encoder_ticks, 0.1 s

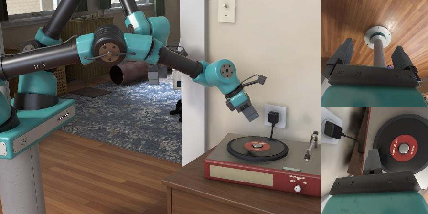R joints -21 79 47 -44 32 38, 908 84 161, 57 12 -81, 20 -98 -1, 0. L joints -15 30 119 -31 41 40, 544 171 260, 0 0 -100, 0 -100 0, 94. Camera 1052 -1432 653, -29 91 -29, 96 29 -3
1804,2952,2577,1547,2408,2476,0,1874,2390,3401,1700,2510,2507,94

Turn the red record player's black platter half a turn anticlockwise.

1805,2956,2576,1544,2401,2478,0,1874,2390,3401,1701,2510,2506,94
